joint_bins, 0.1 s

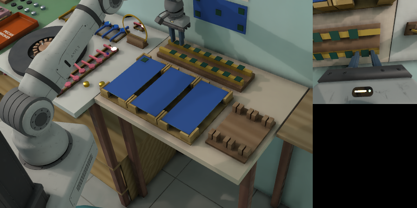R joints 24 61 60 0 59 4, 706 -281 44, 0 0 -100, 45 89 0, 34. Torso joints 523. Base. Camera -527 -578 962, 67 23 -71, 22 -97 -11

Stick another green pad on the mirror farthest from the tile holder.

128 128 128 128 128 128 51 128 128 128 128
